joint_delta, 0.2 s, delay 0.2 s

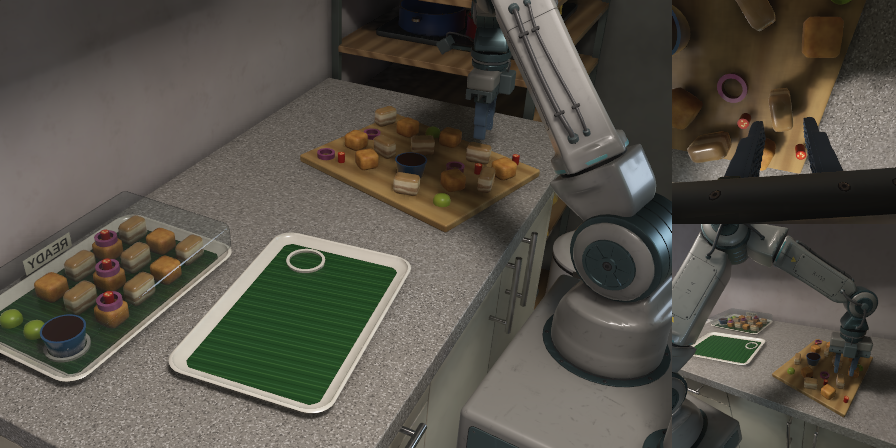R joints 8 36 -51 99 31 60 -78, 418 -361 85, -1 -1 -100, 14 -99 0, 36. Torso joints 518. Camera -81 850 682, 48 -70 -53, -82 -57 0

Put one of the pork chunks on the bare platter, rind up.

R514523530519520458478497
